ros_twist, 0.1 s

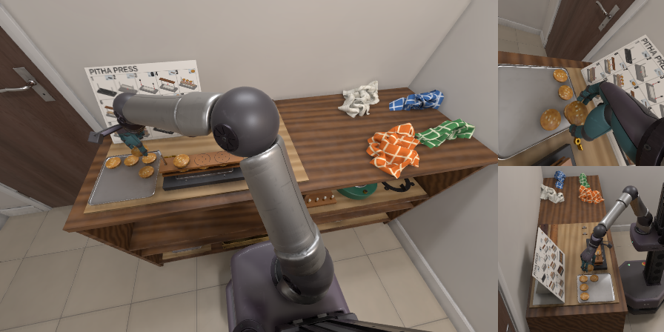R 517 454 121, 0 1 -100, 71 70 1, 51, tips 15 15 125, 23 80 126, 6 81 125, -10 41 61, -21 40 55. Base. Camera 16 143 599, 60 -11 -80, -17 -98 0

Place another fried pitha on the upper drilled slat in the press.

twist: {linear: {x: -0.017, y: -0.232, z: 0.058}, angular: {x: 0.00, y: 0.00, z: 0.00}}
gripper: {position: 0.036}
thumb: {thumb_x: 0.000, thumb_y: 0.000, thumb_z: 0.000}
index: {index_x: 0.000, index_y: 0.000, index_z: 0.000}
middle: {middle_x: 0.000, middle_y: 0.000, middle_z: 0.000}
ring: {ring_x: 0.000, ring_y: 0.000, ring_z: 0.000}
little: {little_x: 0.000, little_y: 0.000, little_z: 0.000}
cmd_vel: {linear: {x: 0.000, y: 0.000}, angular: {z: 0.00}}
